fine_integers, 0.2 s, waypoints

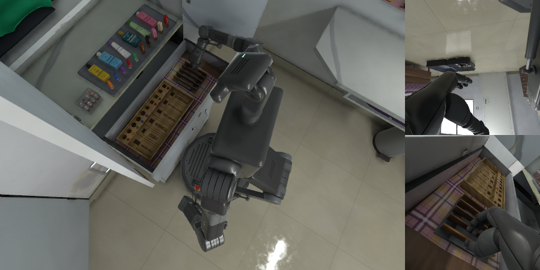R 347 -484 607, -2 -2 -100, 21 98 -2, 15, tips 15 32 124, 23 61 125, 6 62 125, -10 40 67, -21 39 60. L -105 310 546, -92 -21 34, 40 -46 80, 96, tips 15 12 123, 21 -106 124, 4 -106 125, -13 -107 122, -28 -104 102. Base. Camera 117 309 1815, 4 -30 -95, -94 -34 7
34741,-48413,60726,-3286,-31040,281,1498,1521,3152,12443,2349,6142,12504,600,6158,12517,-989,4026,6653,-2106,3888,5960,-10544,30971,54619,13027,-5331,-16308,9600,1509,1199,12309,2108,-10570,12422,399,-10625,12528,-1253,-10686,12156,-2815,-10441,10220,0,0,0

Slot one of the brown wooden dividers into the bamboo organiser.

34754,-48422,60070,-3291,-31038,291,1516,1532,3134,12447,2369,6160,12454,598,6178,12525,-1072,4036,6621,-2069,3891,5959,-10544,30955,54622,13045,-5339,-16298,9600,1509,1199,12309,2108,-10570,12422,399,-10625,12528,-1253,-10686,12156,-2815,-10441,10220,-2,-3,0
